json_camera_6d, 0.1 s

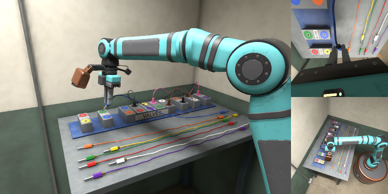R -164 19 848, -9 96 25, 65 25 -72, 14. Base. Camera 452, 0 -95 -32
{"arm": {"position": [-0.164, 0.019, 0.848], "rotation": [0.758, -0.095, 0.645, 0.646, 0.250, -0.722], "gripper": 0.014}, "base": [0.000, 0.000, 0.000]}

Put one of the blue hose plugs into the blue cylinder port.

{"arm": {"position": [-0.175, 0.003, 0.853], "rotation": [0.696, -0.294, 0.655, 0.716, 0.226, -0.660], "gripper": 0.000}, "base": [0.000, 0.000, 0.000]}
